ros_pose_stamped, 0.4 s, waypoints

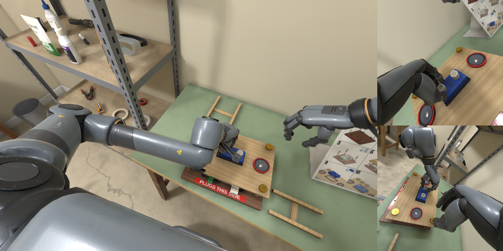R 465 -181 1089, -1 -1 -100, 35 94 -1, 27, tips 16 25 123, 25 69 125, 6 69 124, -13 40 66. L 453 -2 956, -1 -7 -100, -94 33 -2, 20, tips 16 -27 124, 25 -64 125, 6 -63 125, -13 -42 57. Base. Camera 120 25 1493, 56 20 -80, 34 -94 0
right_pose: {position: {x: 0.4648, y: -0.1815, z: 1.0895}, orientation: {x: -0.179, y: -0.984, z: 0.006, w: 0.005}}
right_gripper: {position: 0.0273}
right_thumb: {thumb_x: 0.0164, thumb_y: 0.0249, thumb_z: 0.1233}
right_index: {index_x: 0.0255, index_y: 0.0685, index_z: 0.1247}
right_middle: {middle_x: 0.0056, middle_y: 0.0690, middle_z: 0.1244}
right_ring: {ring_x: -0.0131, ring_y: 0.0404, ring_z: 0.0662}
left_pose: {position: {x: 0.4529, y: -0.0018, z: 0.9559}, orientation: {x: 0.576, y: -0.817, z: 0.026, w: 0.022}}
left_gripper: {position: 0.0203}
left_thumb: {thumb_x: 0.0160, thumb_y: -0.0270, thumb_z: 0.1238}
left_index: {index_x: 0.0251, index_y: -0.0643, index_z: 0.1252}
left_middle: {middle_x: 0.0056, middle_y: -0.0633, middle_z: 0.1248}
left_ring: {ring_x: -0.0134, ring_y: -0.0417, ring_z: 0.0567}
base: {forward: 0.0000, left: 0.0000, turn_left: 0.000}

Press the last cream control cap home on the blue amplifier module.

right_pose: {position: {x: 0.4645, y: -0.1810, z: 1.0889}, orientation: {x: -0.179, y: -0.984, z: 0.006, w: 0.005}}
right_gripper: {position: 0.0281}
right_thumb: {thumb_x: 0.0165, thumb_y: 0.0244, thumb_z: 0.1233}
right_index: {index_x: 0.0261, index_y: 0.0698, index_z: 0.1245}
right_middle: {middle_x: 0.0056, middle_y: 0.0699, middle_z: 0.1244}
right_ring: {ring_x: -0.0133, ring_y: 0.0405, ring_z: 0.0655}
left_pose: {position: {x: 0.4582, y: 0.0004, z: 0.9816}, orientation: {x: 0.577, y: -0.816, z: 0.022, w: 0.021}}
left_gripper: {position: 0.0579}
left_thumb: {thumb_x: 0.0171, thumb_y: -0.0099, thumb_z: 0.1238}
left_index: {index_x: 0.0265, index_y: -0.0842, index_z: 0.1253}
left_middle: {middle_x: 0.0056, middle_y: -0.0837, middle_z: 0.1248}
left_ring: {ring_x: -0.0133, ring_y: -0.0404, ring_z: 0.0653}
